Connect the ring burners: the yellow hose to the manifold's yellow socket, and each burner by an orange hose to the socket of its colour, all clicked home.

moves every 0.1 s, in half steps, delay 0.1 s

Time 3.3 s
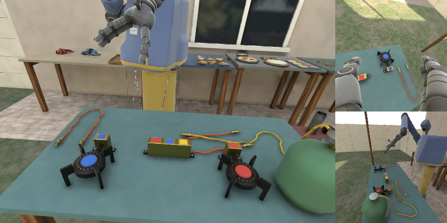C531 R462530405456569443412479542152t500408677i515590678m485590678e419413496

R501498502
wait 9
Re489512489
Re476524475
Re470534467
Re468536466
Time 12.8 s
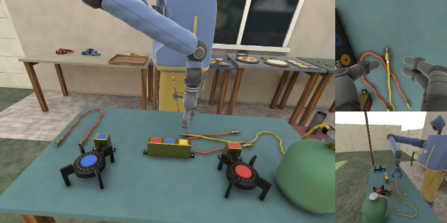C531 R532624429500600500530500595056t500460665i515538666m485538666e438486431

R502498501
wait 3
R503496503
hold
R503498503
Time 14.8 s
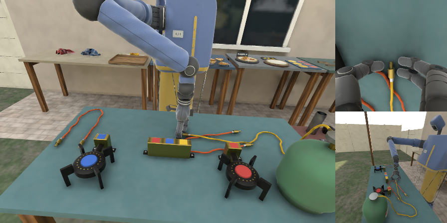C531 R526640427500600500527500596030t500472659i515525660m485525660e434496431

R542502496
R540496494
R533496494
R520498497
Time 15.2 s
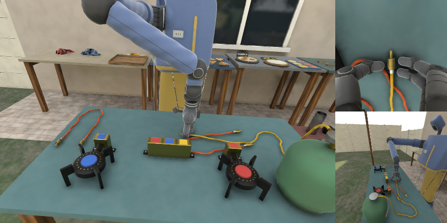C531 R534641425500600500527500596030t500473659i515525660m485525660e442499428

R507498502
hold
hold
R499500504
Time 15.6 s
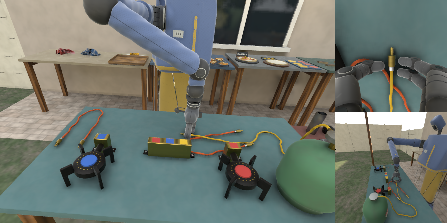C531 R535641425500600500527500596030t500473658i515525660m485525660e444499428

R495500505t500504500i500496500m500496500
R497500505500502500500i500495500m500495500
R500502502t500504500i500495500m500495500
Rt500503500i500495500m500495500
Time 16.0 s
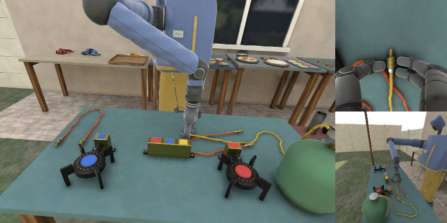C531 R534642425500600500528500596022t500476659i515521660m485521660e443500428

Rt500503500i500495500m500495500
Rt500504500i500495500m500495500
Rt500504500i500495500m500495500
Rt500505499i500495500m500495500
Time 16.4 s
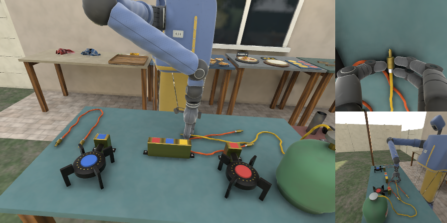C531 R534642425500600500528500596014t500479659i515515660m485515660e443499428

Rt500501499i500499500m500499500
Rt500510494i500493496m500493496
Rt500518489i500486492m500486492
Rt500524485i500481489m500481489
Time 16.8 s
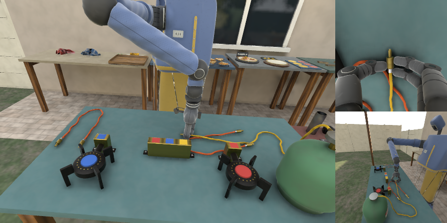C531 R534642425500600500528500596010t500481658i515514660m485514660e443500428

hold
Rt500522487
R501494504
R500472502500498500500i500481489e497478503
R500452500498492500500
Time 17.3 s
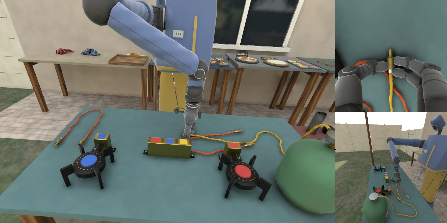C531 R534642425500600500528500596009t500482658i515514660m485514660e443499428

R499448496498468500500
R497456495498444500500
R494462491499430502500e502454508
R491472488497424503500e502458508
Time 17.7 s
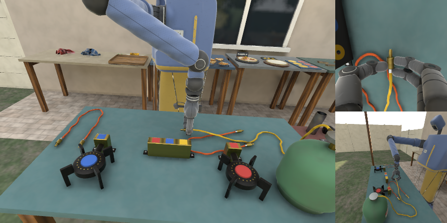C531 R533631424500600498498502600009t500482658i515514660m485514660e442487430

R490478484497422503500e502462508
R487484483499424502500e502466508
R487490483499424502500e498474507
R487494481497424503500e500476506
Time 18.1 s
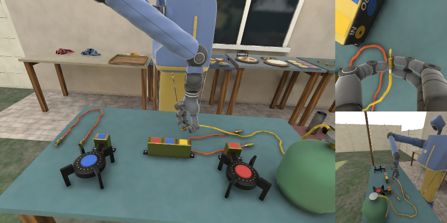C531 R531628421499600496449503586009t500482658i515514660m485514660e443481431

R486496479497422503500e491492504
R484500477497424505500e476516502
R484506477497432505500e465540499
R484512479497442505500e467544498
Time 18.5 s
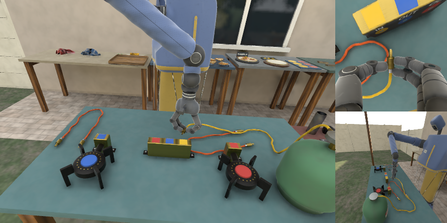C531 R527628416499600493410502544009t500482658i515514660m485514660e441478432

R488522486499462502500e479538497
R496528493498482500500e493530496
R500518498e503516497
Re502504500
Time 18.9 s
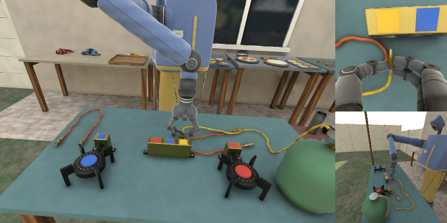C531 R525633412500600492401501515009t500482658i515514660m485514660e437486431

hold
hold
hold
R501498489500496500500
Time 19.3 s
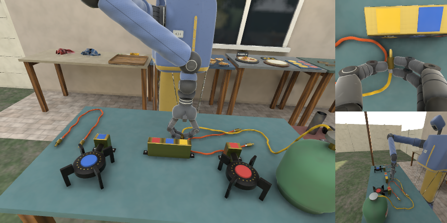C531 R525633412500600491401501515009t500482658i515514660m485514660e437486431

R500498475500492500500
R500496475
R501496481
R500496485
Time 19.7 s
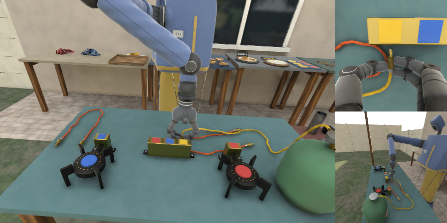C531 R524633407500600491401501512009t500482658i515514660m485514660e437486431

R501498487
R501498489
R501498487
R500496485
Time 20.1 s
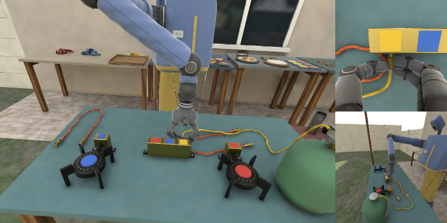C531 R524633404500600491401501512009t500482658i515514660m485514660e437486431

R501496479
R500496477
R500496477
R500496477
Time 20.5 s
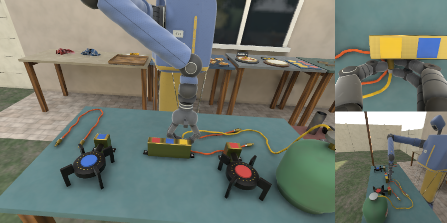C531 R524633402500600492401501511009t500482658i515514660m485514660e438487431

R499498480
R500496490
R501496498
R500496502
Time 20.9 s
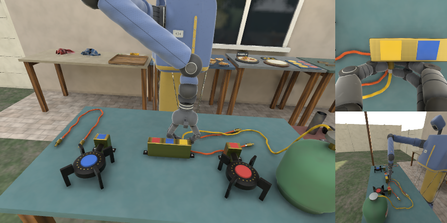C531 R524633401500600491401501512009t500482658i515514660m485513660e438487431

R501496506
R502496508
hold
hold
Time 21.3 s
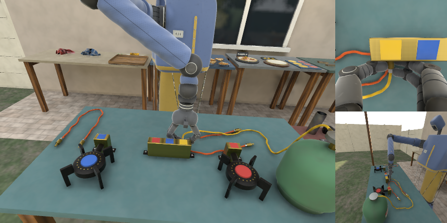C531 R524633401500600491401501512009t500482658i515514660m485513660e438487431

R501498504t500520488i500483491m500483491
R500498502t500510494i500493495m500494495
Rt500498499i500505499m500505499
Rt500494501i500509500m500509500
Rt500493502i500509501m500510501
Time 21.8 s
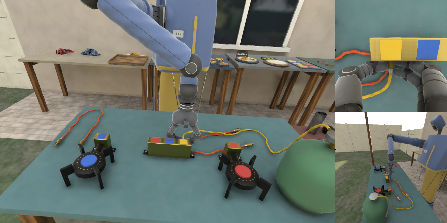C531 R524633401500600491401501512013t500480658i515516659m485516659e438487431

Rt500494501i500508501m500507501
Rt500498500m500502500
R500486502t500498499i500506500m500502500
R499462502t500499500i500505500
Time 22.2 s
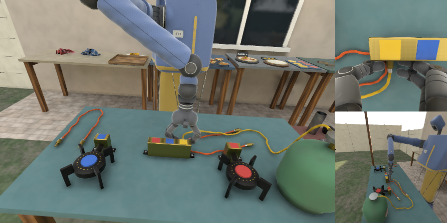C531 R524633401500600491401501512027t500474659i515524660m485524660e437487431

R478442512496500499500
R440436525489500497500e419456537
R408448537476500496500i500498500e385464552
R393468543463500493500i500497500e365486563
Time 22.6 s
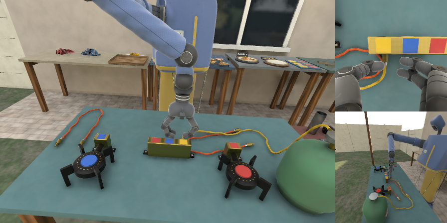C531 R517623403501599487401502512031t500473659i515529660m485525660e428479436

R392486546455498493500i500497500e366508567
R397496542450500496500e380524563
R403500539449500501500i500499500
R398502536452502506500
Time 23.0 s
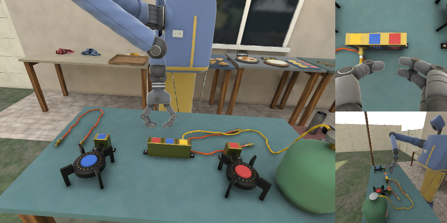C531 R491619412506587452401511509030t500473659i515526660m485525660e394481453

R386502531457504511500e396552569
R375500521473506517500e406526577
R373498511494506518500e410504586
R376498500518506516500e417480595
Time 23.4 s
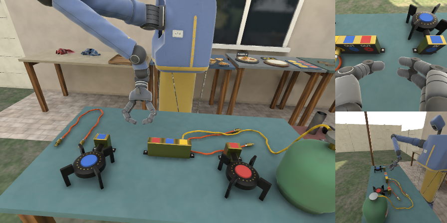C531 R468619417498573432401506509030t500473659i515526660m485525660e379487464

R382496488538506511500
R390494480549504506500e432498589
R397494474553502499500e434534583
R398496472554504495500e449552560
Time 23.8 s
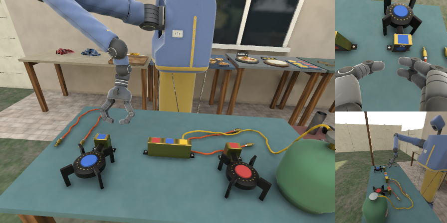C531 R439619415491589455401495511030t500473659i515526660m485525660e358486489

R393500467556502492500e467564533
R386508467555502488500e489550505
R398526472541502490500e501530489
R420542477523500494500e508522482
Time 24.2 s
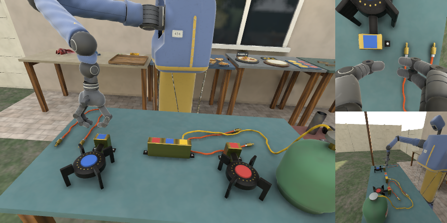C531 R414621409498600493401499511030t500473659i515526660m485525660e354496493

R451546487510500500500
R483542496
R500526502
R502506501
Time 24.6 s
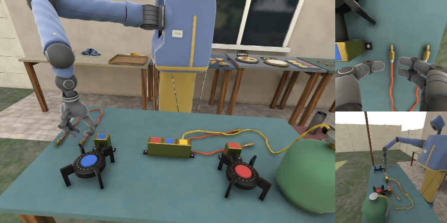C531 R405632407500600500401500511030t500473659i515526660m485525660e355500491

R502498501500500500500
hold
hold
hold
